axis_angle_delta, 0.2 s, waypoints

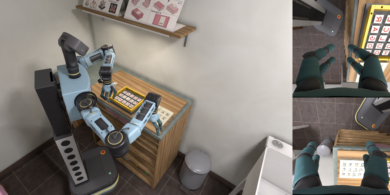R 392 -344 163, 0 0 -100, -50 86 0, 112, tips 19 -66 131, 19 66 131, -19 66 131, -19 -66 131. L 239 0 175, 0 0 -100, 89 46 0, 30, tips 18 23 131, 19 -23 131, -19 -23 131, -19 23 131. Base. Camera 26 -937 967, 37 68 -64, 90 -44 5

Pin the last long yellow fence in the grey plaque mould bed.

done
